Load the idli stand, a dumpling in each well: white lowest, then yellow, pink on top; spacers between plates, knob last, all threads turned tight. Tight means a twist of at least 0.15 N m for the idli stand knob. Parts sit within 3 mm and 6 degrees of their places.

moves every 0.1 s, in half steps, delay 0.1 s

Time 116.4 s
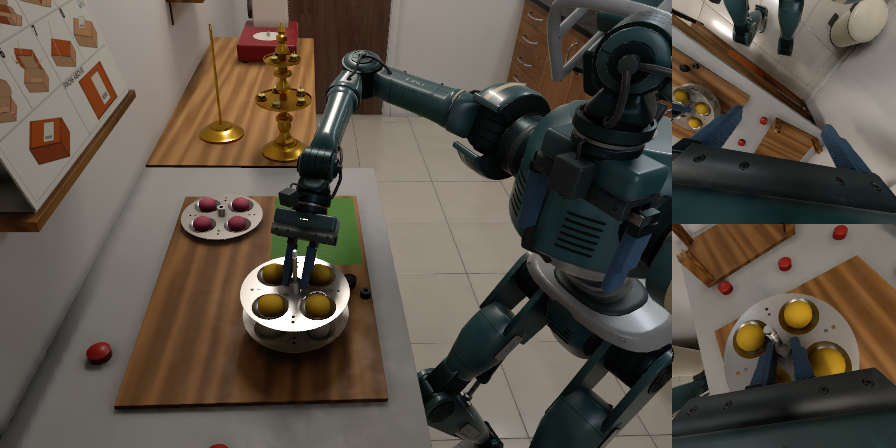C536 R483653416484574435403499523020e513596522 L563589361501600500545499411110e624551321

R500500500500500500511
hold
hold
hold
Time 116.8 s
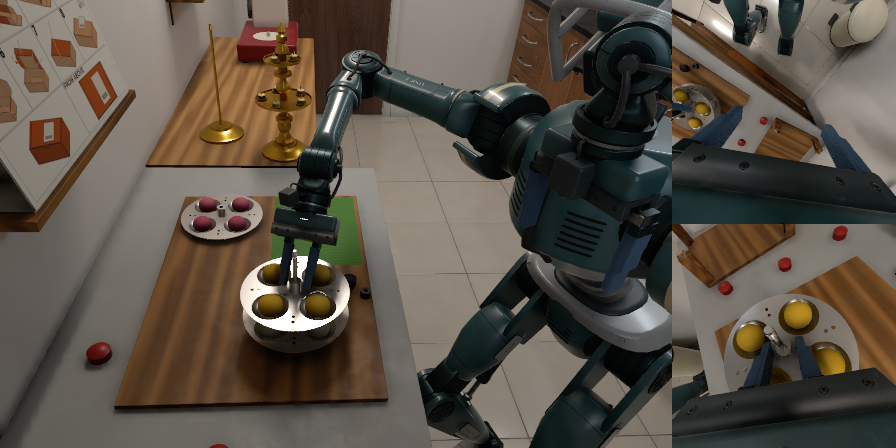C536 R483653416483574435403499523031e513596522 L563589361501600500545499411110e624551321

R500498503
R504482510
R507466523
R511460552500498500500
R520466576500492500500
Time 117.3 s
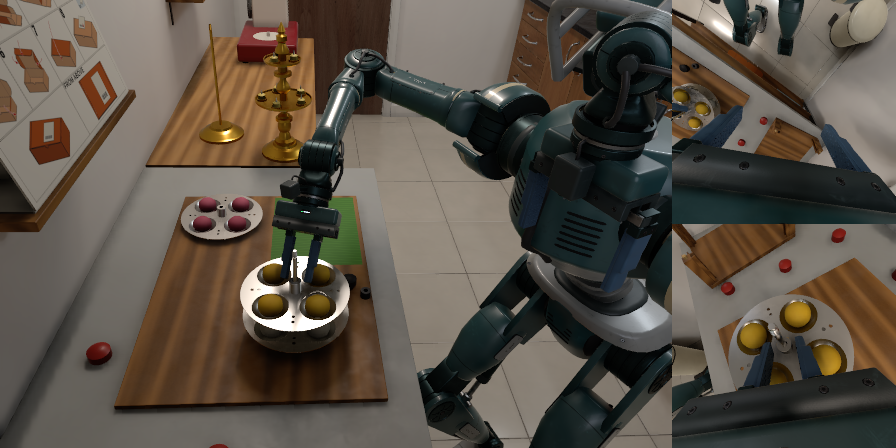C536 R484648420484574435403499523031e517596529 L563589361501600500545499411110e624551321

R528496582500480500500
R532528576500468500500
R533542567500462500500
R532542557500462500500
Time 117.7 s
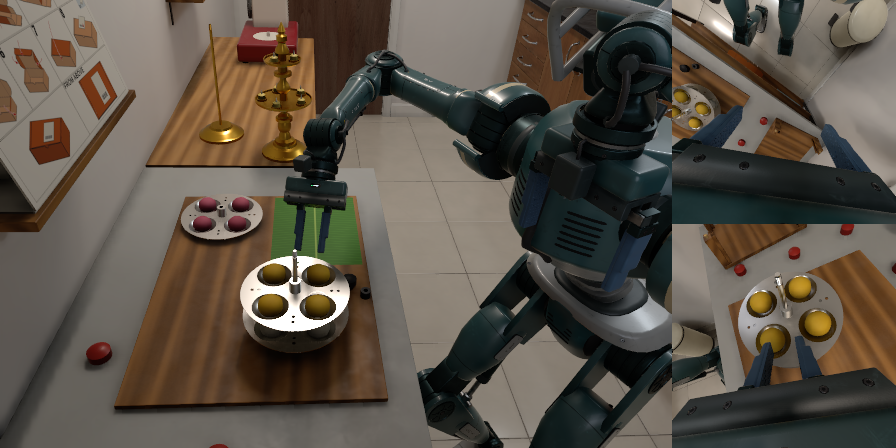C536 R490649437495574433400499506031e530603541 L563589361501600500545499411110e624551321

R539544543501462499500
R544544528501462499500
R551544509500462500500
R556542493500462500500
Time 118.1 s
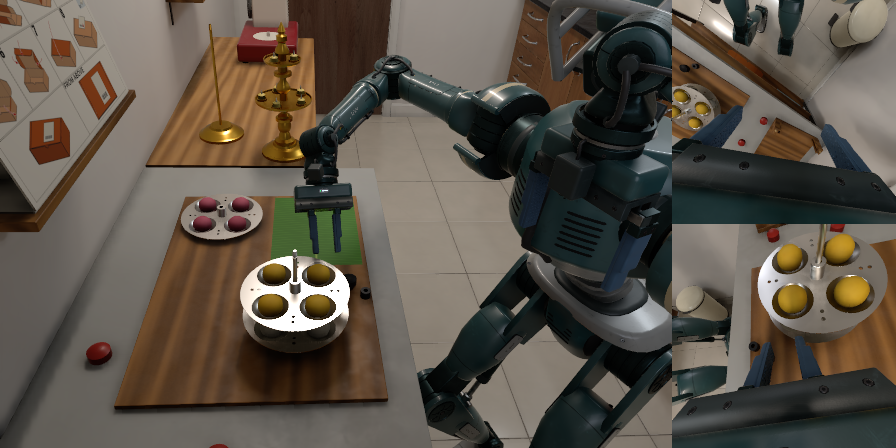C536 R499659445515574434403499477031e532605543 L563589361501600500545499411110e624551321

R562542479500462500500
R565542471500464500500
R555536472500470500500e462494467 Le500500500
R541526480500476500500
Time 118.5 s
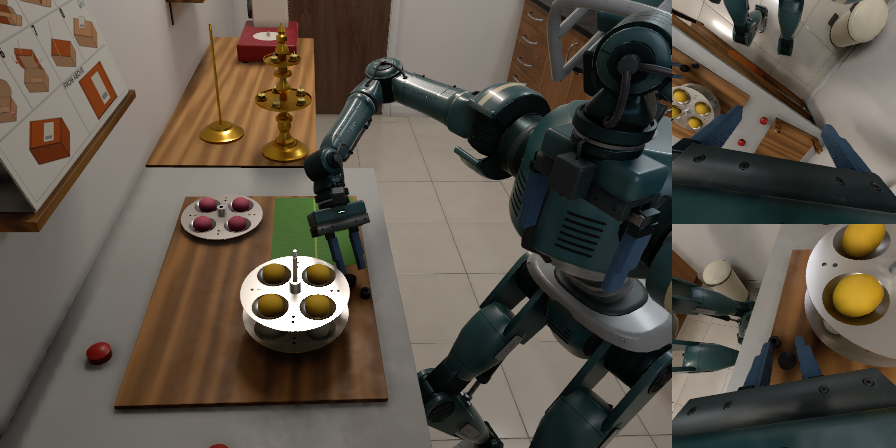C536 R513668440532574441413499451031e525605537 L563589361501600500545499411110e624551321

R520514490500486500500
hold
R500500500
hold
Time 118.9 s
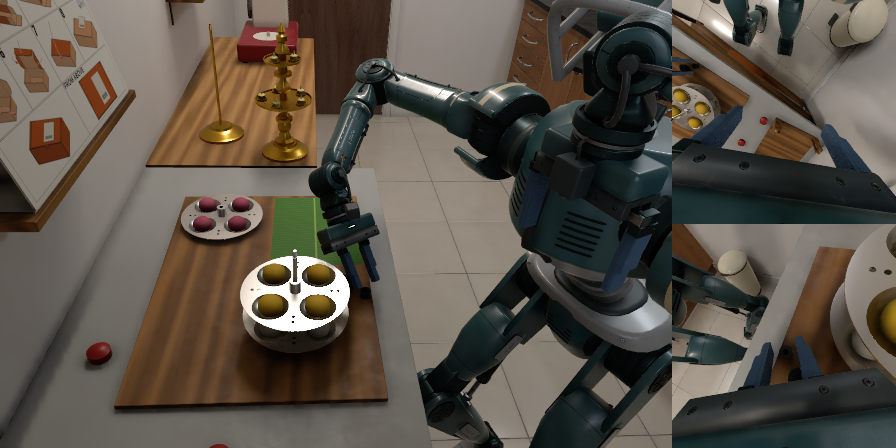C536 R517671438537574444417499444031e522604535 L563589361501600500545499411110e624551321

R500502500
R500512500
R500524500
R500528500
R500526500
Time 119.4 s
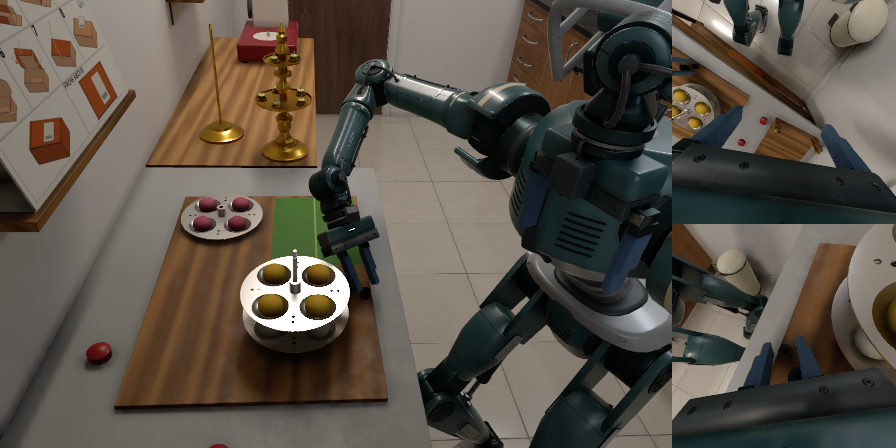C536 R517674438537574444417499444031e521605534 L563589361501600500545499411110e624551321

R500516500
hold
hold
hold
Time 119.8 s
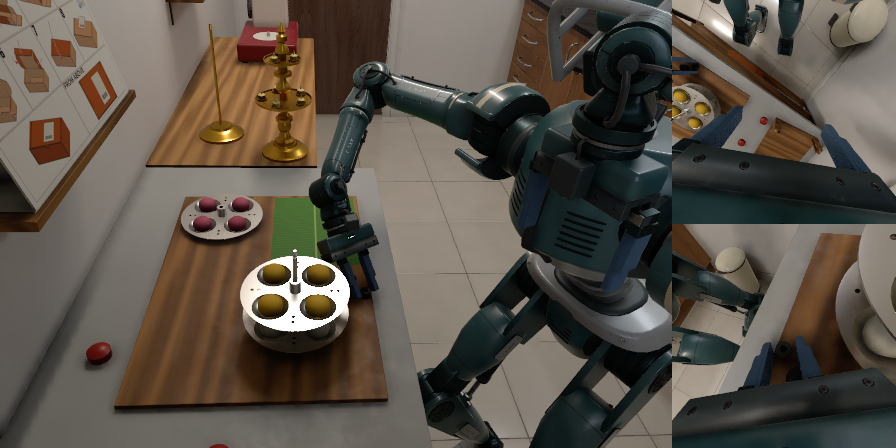C536 R517677438537574444417499444031e521606533 L563589361501600500545499411110e624551321

R500500500500500500469
hold
hold
hold
hold
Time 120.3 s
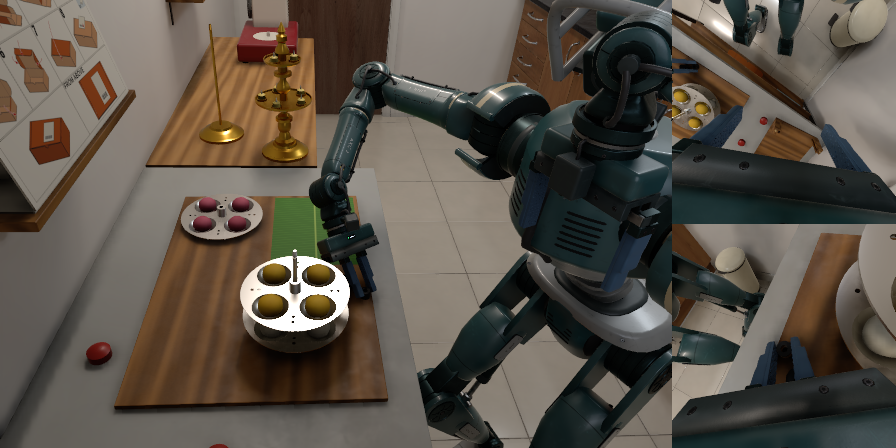C536 R517677438537574444417499444019e521606533 L563589361501600500545499411110e624551321

hold
R500490500
R499472499
R493446495500502500500
R485420489
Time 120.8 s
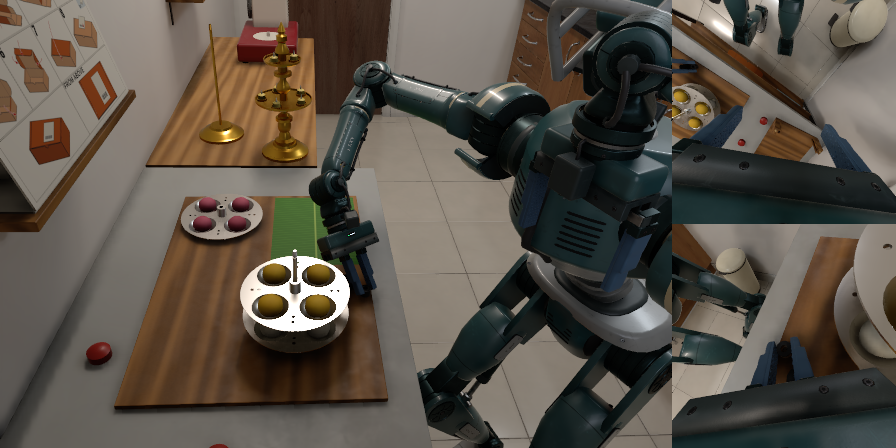C536 R516673438537574444417499444019e522605535 L563589361501600500545499411110e624551321

R476408482500504500500
R463408474500506500500
R452412468500506500500e480470478
R448416463500508500500e475466469
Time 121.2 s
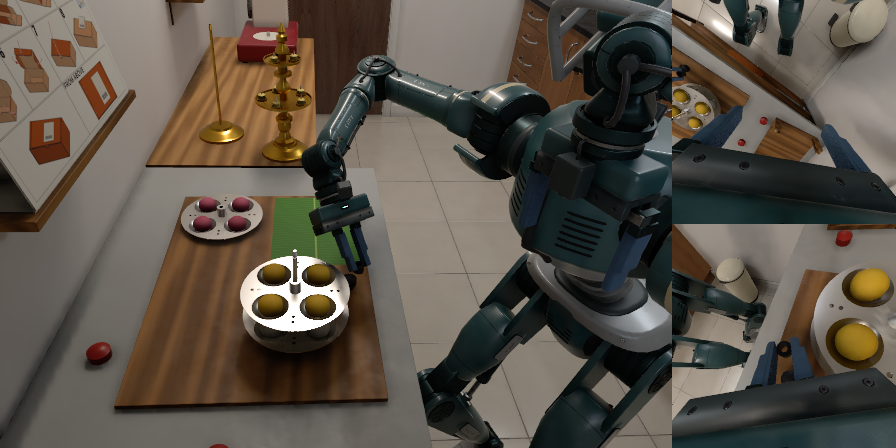C536 R510653434535574442415499447019e520600532 L564589361501600500545499411110e624551321

R443418460500510500500e474468464
R441420458500510500500e474470462
R437430457500508500500e470468452
R431446452500506500500e468470443
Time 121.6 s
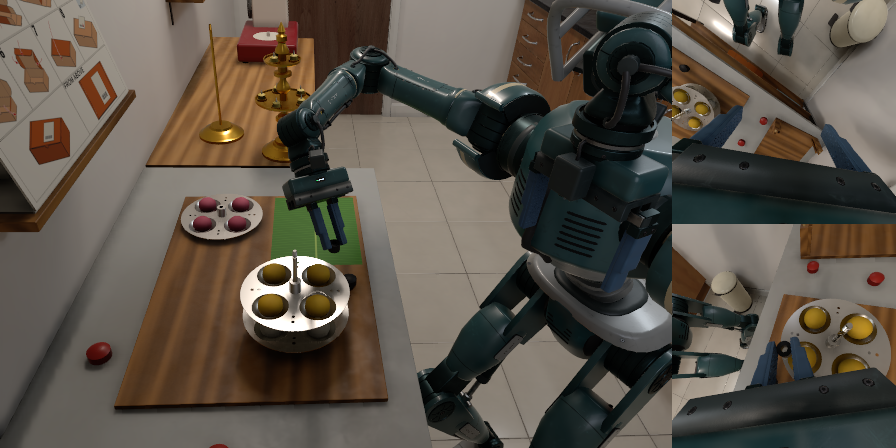C536 R498634425531574440412499453019e514592523 L563589361501600500545499411110e624551321

R435468454e471478443
R450490465499502501500
R470502481
R488502492
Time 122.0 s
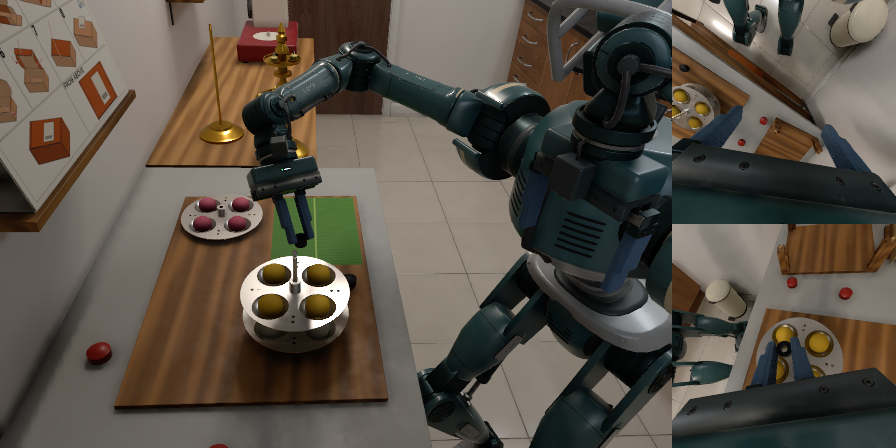C536 R485629417530574440411499455019e509589513 L563589361501600500545499411110e624551321

hold
hold
R501500501
hold
R500502500
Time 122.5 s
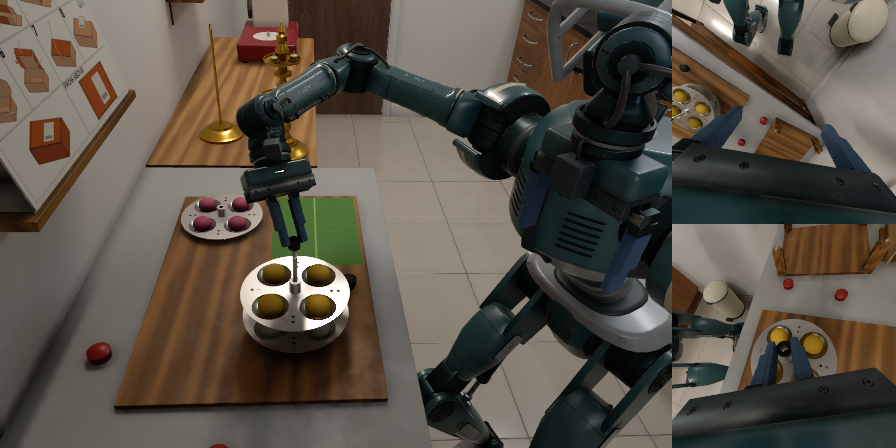C536 R484629416530574439411499455019e508590513 L563589361501600500545499411110e624551321

R500510500
R500520500
R501536501
R500548500
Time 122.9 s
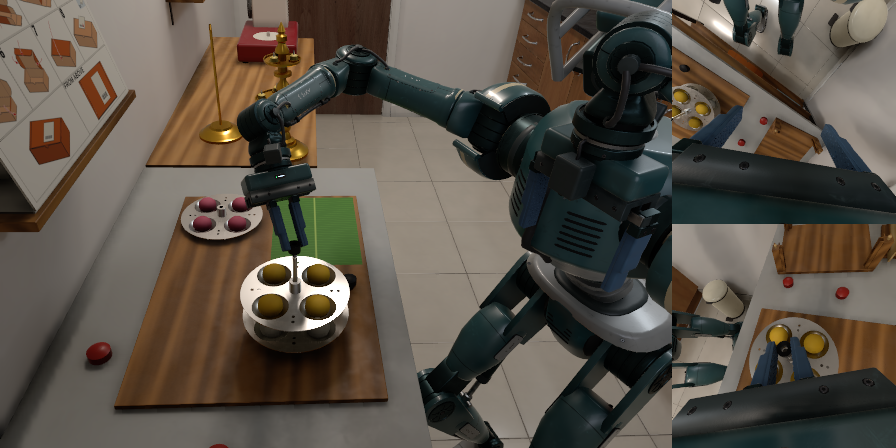C536 R484633416530574439411499455019e508591513 L564589361501600500545499411110e624551321

R499560501
R500562500
R500548500
R500530500
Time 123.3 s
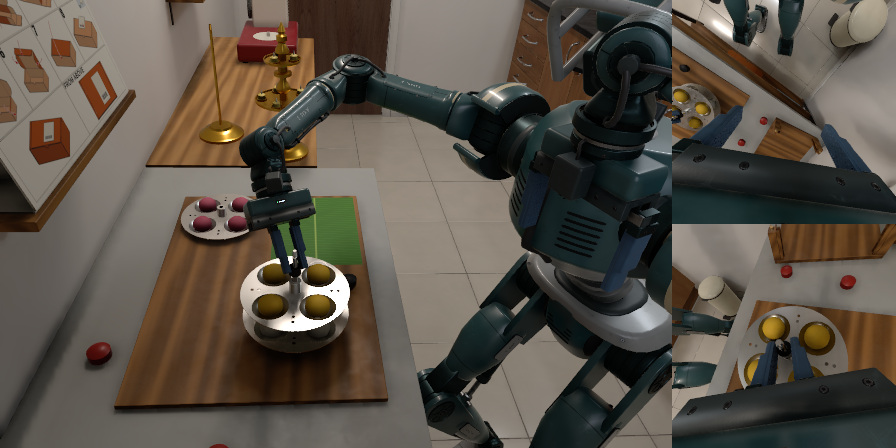C536 R484645416530573439411499455019e507596513 L563589361501600500545499411110e624551321

R500514500
hold
hold
R500500500500500500516
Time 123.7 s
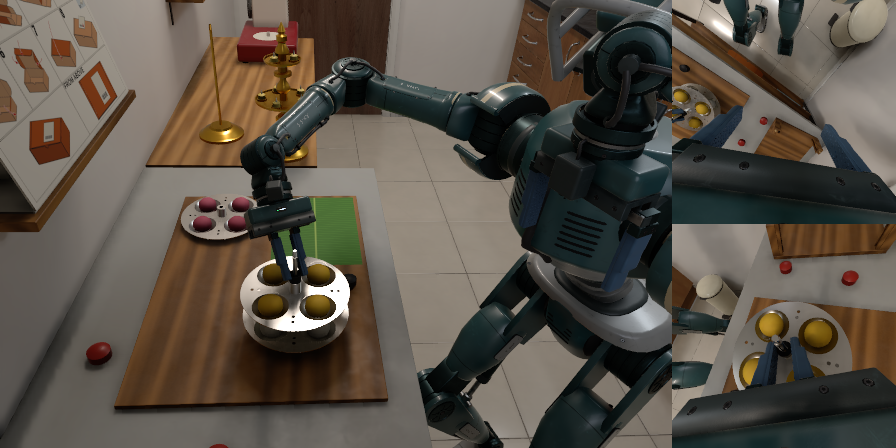C536 R484647416530574439411499455019e507597513 L564589361501600500545499411110e624551321

hold
hold
R500500500
R495498510
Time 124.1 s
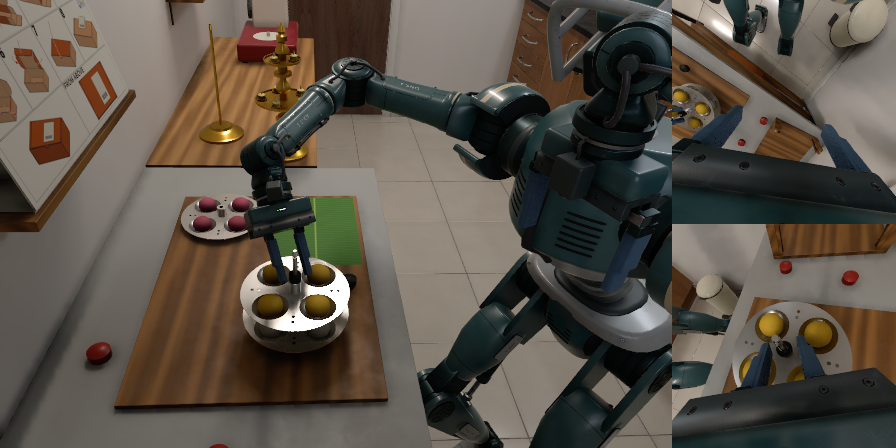C536 R484647416530574439411499455035e507597513 L563589361501600500545499411110e624551321

R487492525500502500500
R475488547500506500500e514496528
R461490570500510500500e522496540
R451502584500518500500
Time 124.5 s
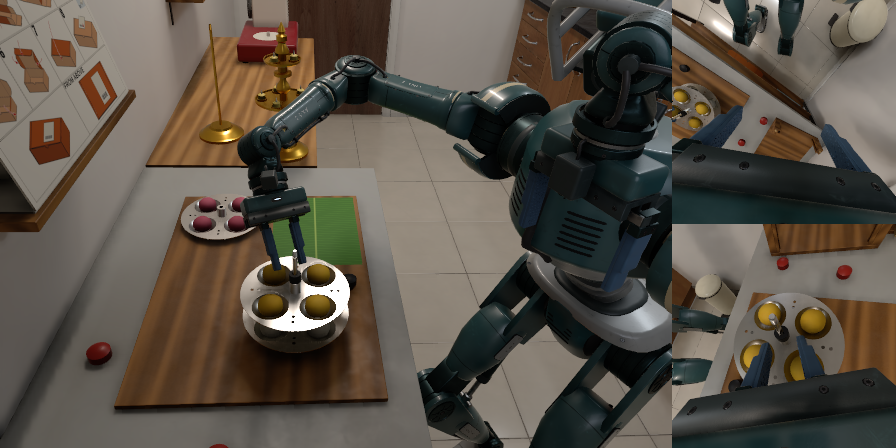C536 R479645426527574438409499459035e510596519 L564589361501600500545499411110e624551321

R448516586501524499500
R445522586500528500500
R445526586500530500500
R447526585500530500500
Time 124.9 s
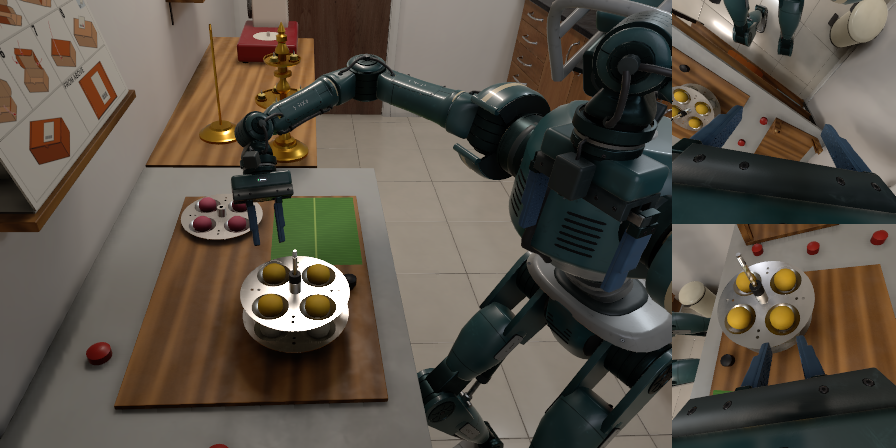C536 R467650445514573433402499479035e517600529 L563589361501600500545499411110e624551321

R447526585500530500500
R448526586500528500500
R447526588500530500500e520504520
R445526586500530500500
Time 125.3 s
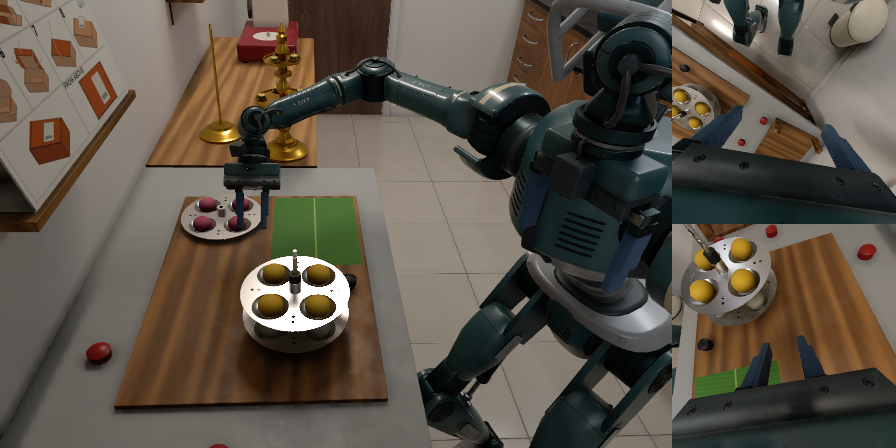C536 R455655465499573432400500502035e523603535 L563589361501600500545499411110e624551321

R445526586501530501500
R447526588503530500500
R445526589500530500500
R445526589500530500500
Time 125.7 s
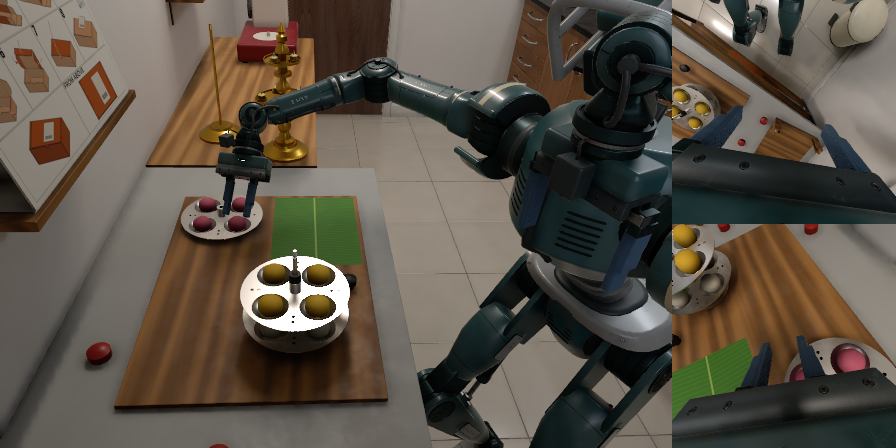C536 R443661484483573434403500524035e524605537 L564589361501600500545499411110e624551321

R447526588500530500500
R455522575501526501500
R467516553501518501500
R480508531500510500500
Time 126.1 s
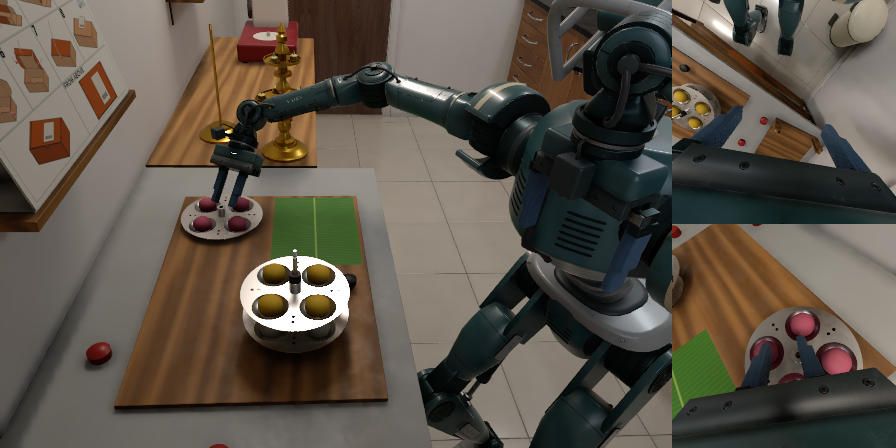C536 R434666501471573438409500542035e522607535 L563589361501600500545499411110e624551321

R491504514500506500500
hold
hold
hold
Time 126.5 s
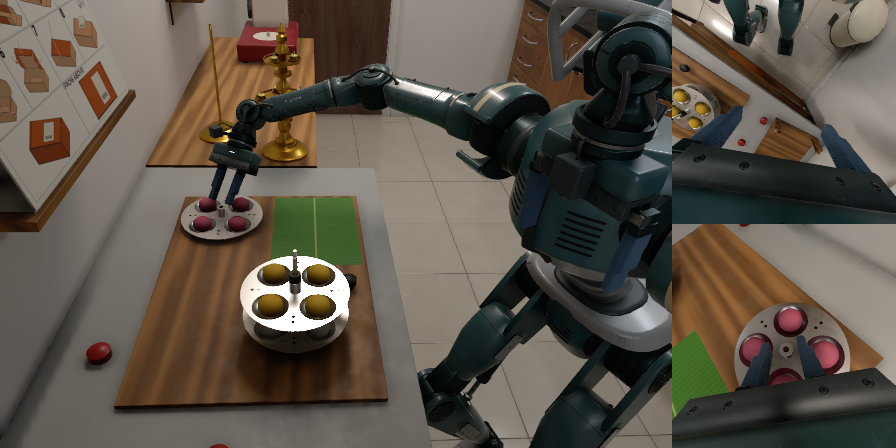C536 R433666502469573439410500544035e522607534 L564589361501600500545499411110e624551321

R499512499
R499526499
R499532499
R500530500500498500500
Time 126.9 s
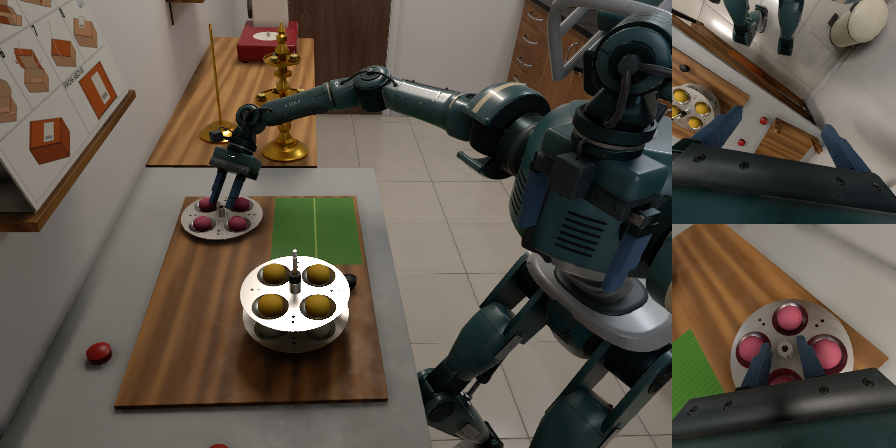C536 R432671502469573439410500544035e521609533 L563589361501600500545499411110e624551321

R501518499
hold
R500500500
hold
R500500500501500499465
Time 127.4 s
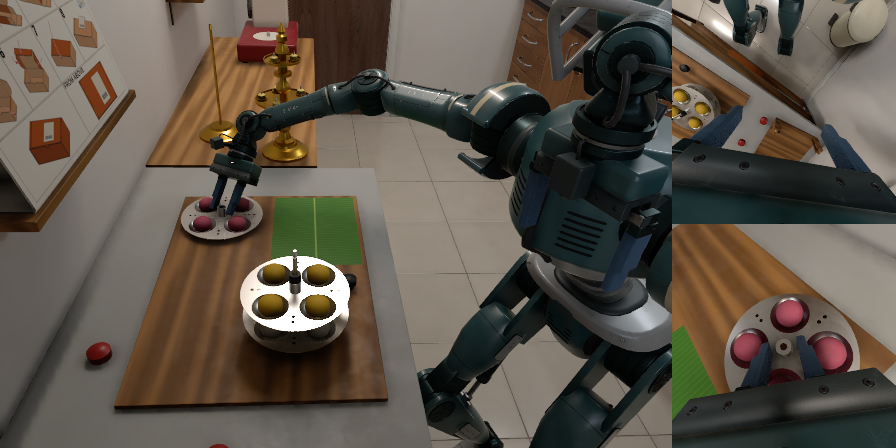C536 R432673502470573438410500544035e520610532 L564589361501600500545499411110e624551321

hold
R500500500500500500500
hold
hold
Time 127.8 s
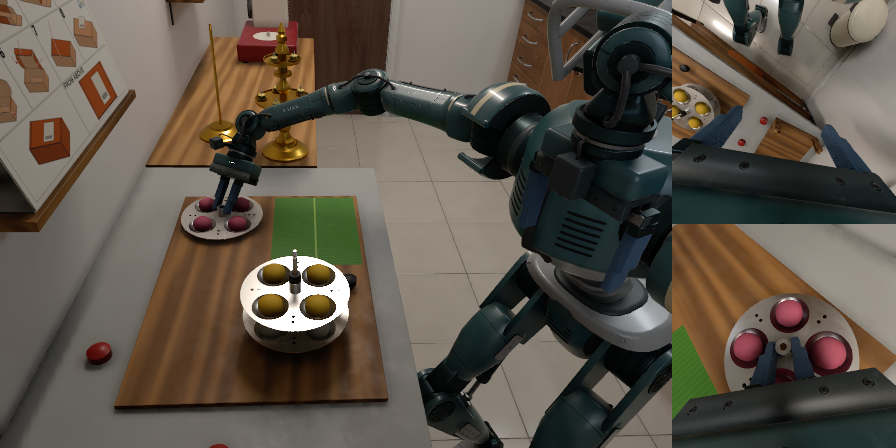C536 R432673502470573439410500544020e520610532 L564589361501600500545499411110e624551321

hold
R500498500
R500490500e501486501
R500476497e504484504
R506452486
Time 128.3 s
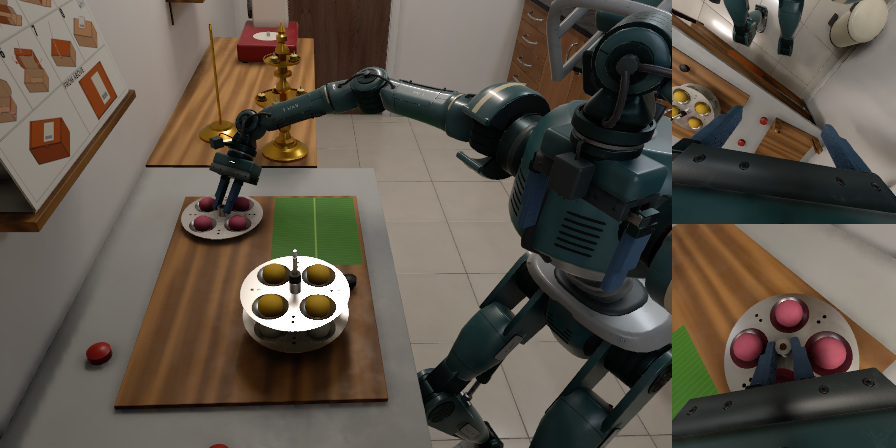C536 R432671502470573439410500544020e520608533 L563589361501600500545499411110e624551321

R516436475
R525430459499502501500
R534434442
R538438434
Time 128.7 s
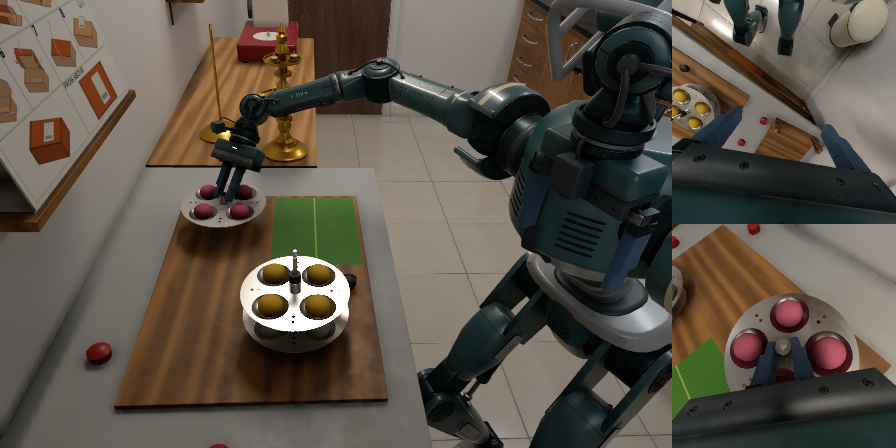C536 R438657493469573439411500545020e528604540 L563589361501600500545499411110e624551321

R539440433
R539442433499502499500
R539442433
R541444432
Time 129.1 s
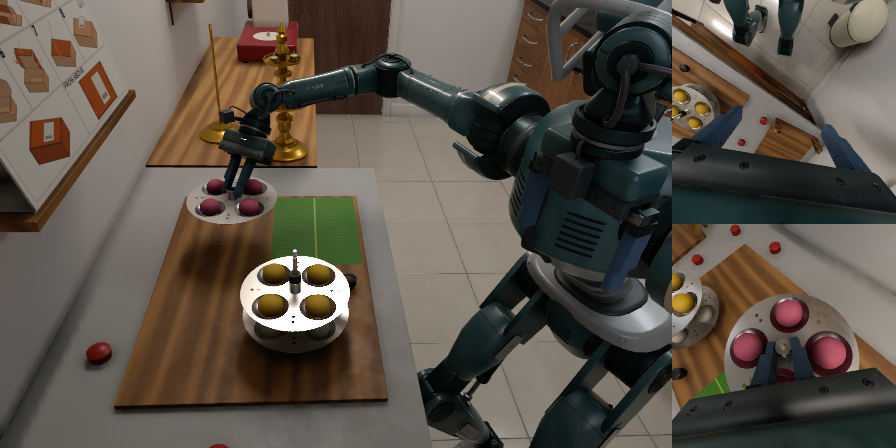C536 R446644478469574440411500546020e532603543 L563589361501600500545499411110e624551321

R541448432499500501500
R542450430499502501500
R544452429
R545458425
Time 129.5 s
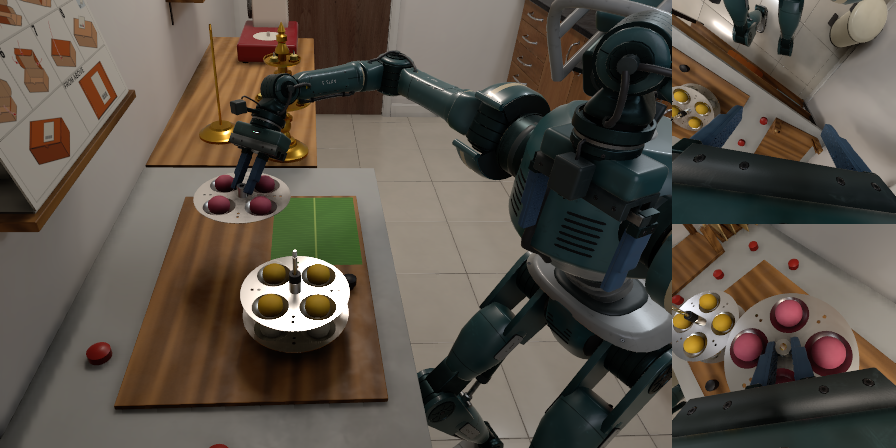C536 R456634463468573440412499547020e532602543 L563589361501600500545499411110e624551321

R544464423e484480485
R547470423e480474480
R548472422500502500500
R547478421
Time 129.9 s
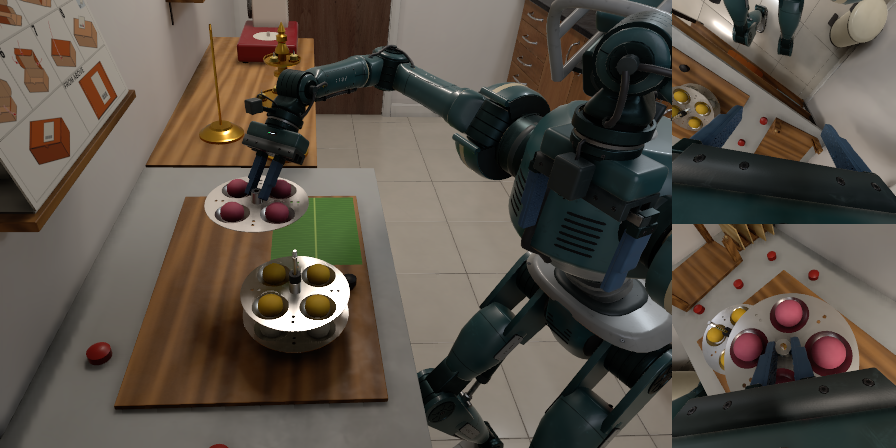C536 R466627446467574441412499547020e527597539 L563589361501600500545499411110e624552321

R549484419
R550492418
R547494421
R544498426
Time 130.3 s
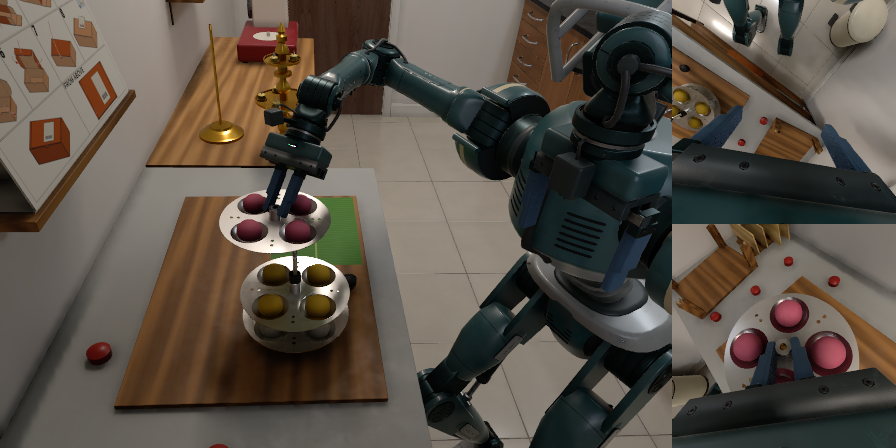C536 R476625428467574441412499548020e520591530 L563589361501600500545499411110e624552321

R539502436
R528502456
R517500474e490484480
R508498488
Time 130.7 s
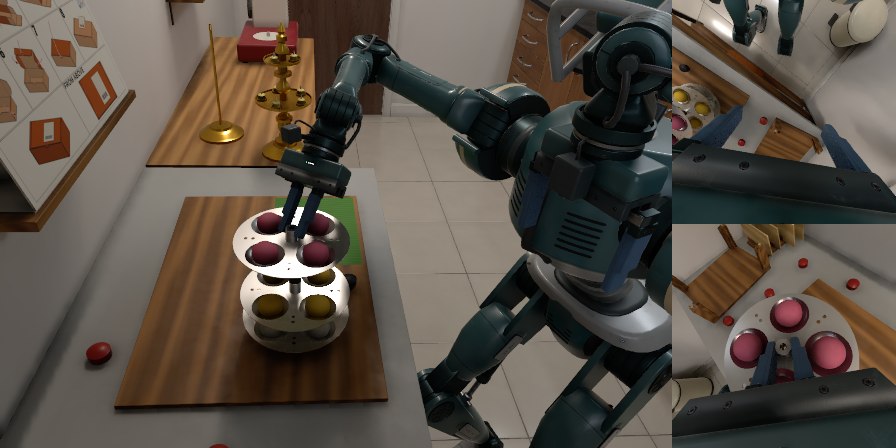C536 R483626417467574441412499548020e515587523 L563589361501600500545499411110e624551321

hold
R501500501
hold
hold
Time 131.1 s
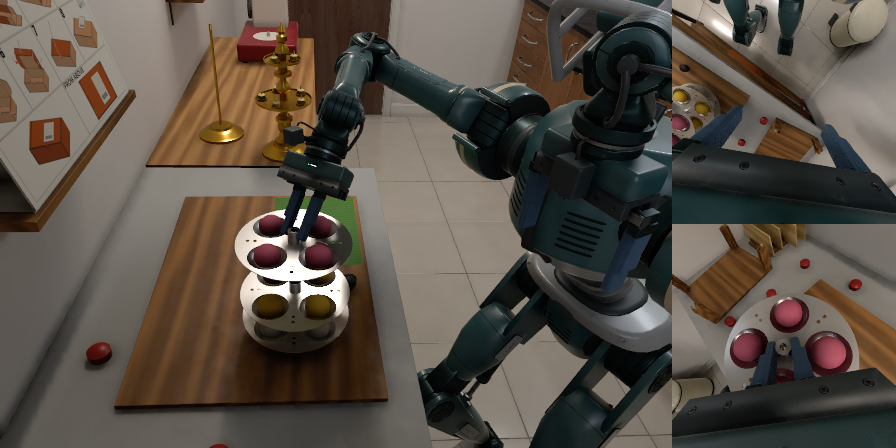C536 R483626416467574441412499548020e515587523 L563589361501600500545499411110e624551321

hold
R500506500
R501516501
R501528501
R499536501
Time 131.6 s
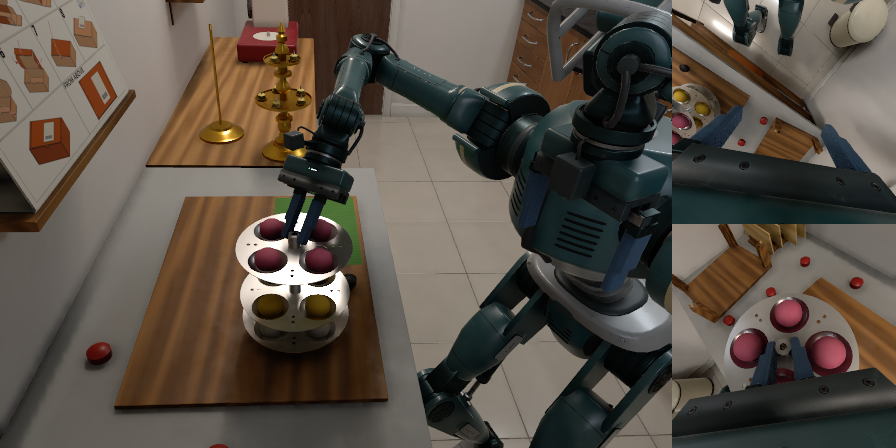C536 R483629417467574441412499548020e515588523 L563589361501600500545499411110e624551321

R500542500
R500546500
R500536500
R500520500
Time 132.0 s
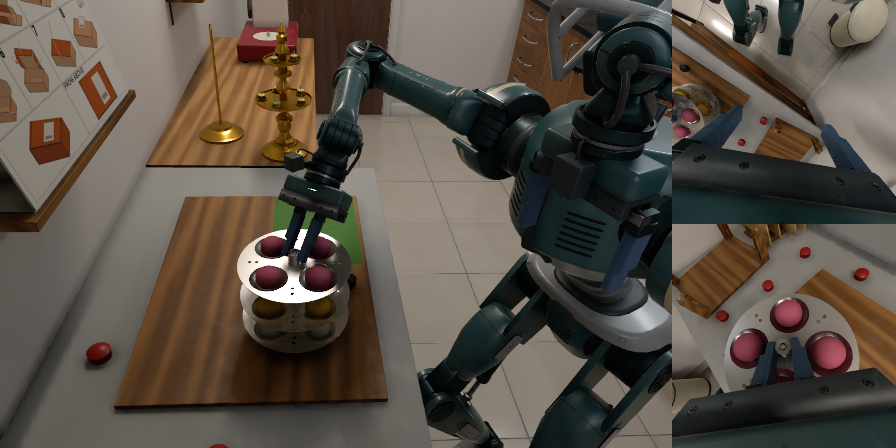C536 R483639416467574441412499548020e514592523 L563589361501600500545499411110e624551321

R500508500
R500502500501500499500
hold
hold
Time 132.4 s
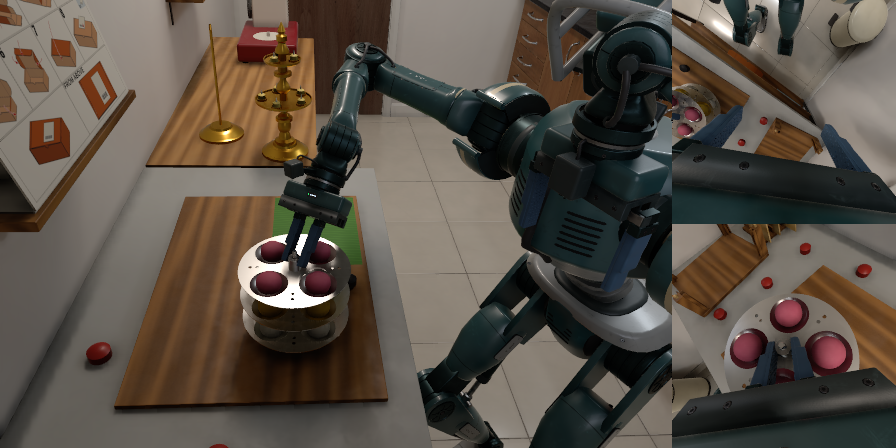C536 R483640416468574441412499548020e514592522 L563589361501600500545499411110e624551321

R500500500500500500522
hold
hold
hold
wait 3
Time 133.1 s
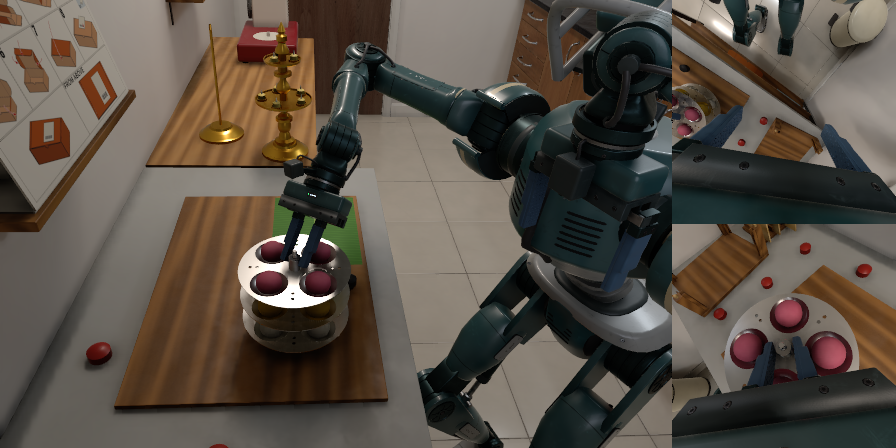C536 R483640416468574441412499548034e514592522 L563589361501600500545499411110e624551321

hold
R501498501
R505482509
R510466520
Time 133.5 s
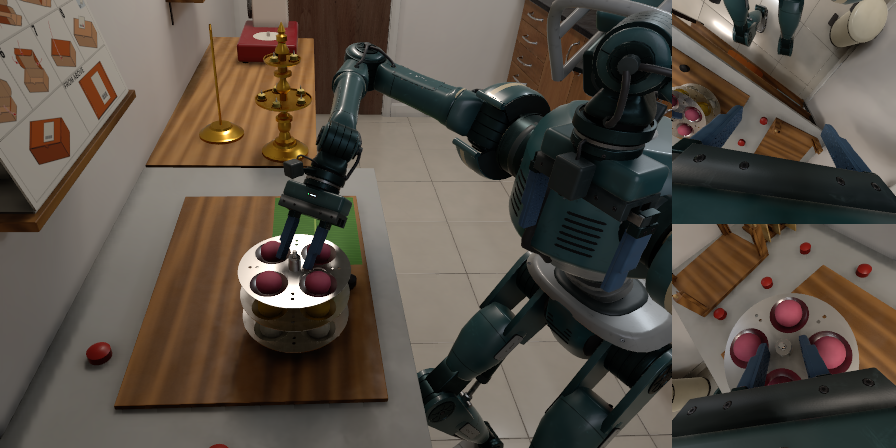C536 R483639417468574441412499548042e514592523 L563589361501600500545499411110e624551321

R524458542501494501500e534496544
R538464560504484504500
R539484553512464511500
R536506537519444515500
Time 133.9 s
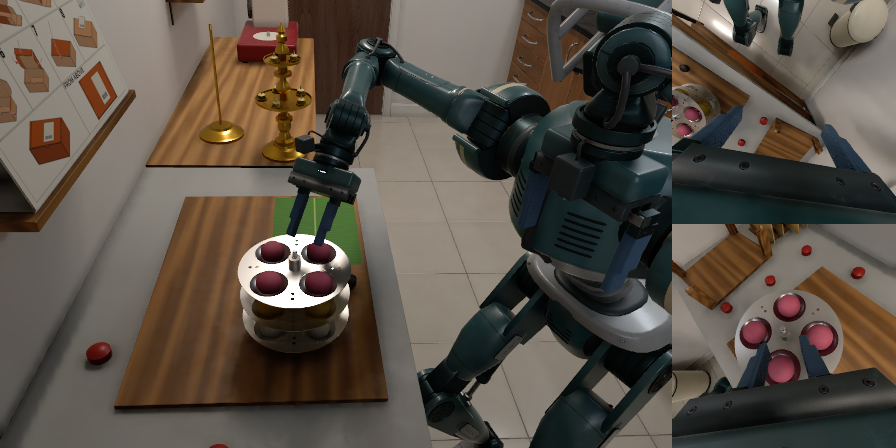C536 R489631427471575440408496539042e523593534 L564589361501600500545499411110e624552321

R531518526520434517500
R530520524520432517500
R530520524522432518500
R528520523522432518500
